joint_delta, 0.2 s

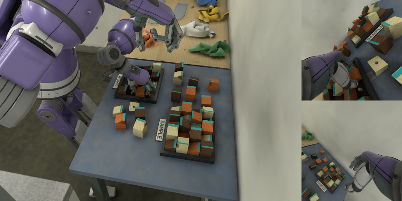R joints 152 86 -97 132 -87 93 -134, 335 -300 410, 1 0 -100, 100 0 1, 51, tips 15 14 124, 24 80 126, 6 80 125, -10 40 66. L joints 81 3 -114 118 27 -105 105, 290 -57 38, 6 24 -97, -98 21 -1, 33, tips 15 -22 124, 24 -70 125, 7 -71 125, -10 -43 55. Torso joints 515. Base. Camera 298 -804 730, 3 70 -71, 100 -5 -1

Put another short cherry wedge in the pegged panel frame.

R500500500500500500500499i500500500r500500499 L495500495493493506500485t503477494i499512497m500510497r500500500 B500500500
